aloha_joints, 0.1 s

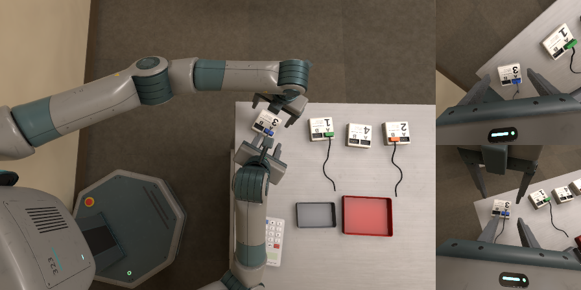R joints 48 19 -40 111 -143 97 26, 687 -65 108, 52 27 -81, 46 -89 0, 52. L joints 74 0 -55 48 -122 104 66, 754 7 76, -5 -5 -100, 43 -90 2, 105. Torso joints 714. Camera 477 -115 1030, 9 13 -99, 85 -53 0
[1.292, -0.006, -0.961, 0.846, -2.134, 1.806, 1.150, 0.82, 0.842, 0.340, -0.702, 1.941, -2.500, 1.695, 0.457, 0.41, 0.714]

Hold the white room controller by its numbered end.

[1.319, -0.064, -0.964, 0.716, -2.137, 1.786, 1.128, 0.82, 0.854, 0.327, -0.716, 1.917, -2.496, 1.695, 0.464, 0.38, 0.714]
